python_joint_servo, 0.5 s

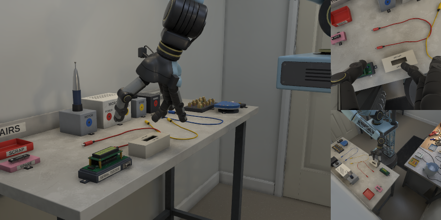R joints -2 53 64 131 79 -64 60, 479 389 114, 45 2 -89, -26 -95 -15, 94, tips 0 -65 176, 30 121 160, 0 52 178, -30 123 158. Torso joints 555. Base. Camera -66 1050 306, 57 -80 -21, -82 -58 1
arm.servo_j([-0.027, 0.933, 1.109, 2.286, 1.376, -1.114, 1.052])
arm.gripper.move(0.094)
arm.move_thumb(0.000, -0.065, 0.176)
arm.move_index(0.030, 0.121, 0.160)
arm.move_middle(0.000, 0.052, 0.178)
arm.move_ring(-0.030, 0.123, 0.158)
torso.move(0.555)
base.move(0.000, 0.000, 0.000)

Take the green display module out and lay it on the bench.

arm.servo_j([-0.024, 0.980, 1.169, 2.169, 1.536, -1.085, 1.240])
arm.gripper.move(0.063)
arm.move_thumb(0.000, -0.049, 0.174)
arm.move_index(0.030, 0.125, 0.157)
arm.move_middle(0.000, 0.036, 0.162)
arm.move_ring(-0.030, 0.125, 0.157)
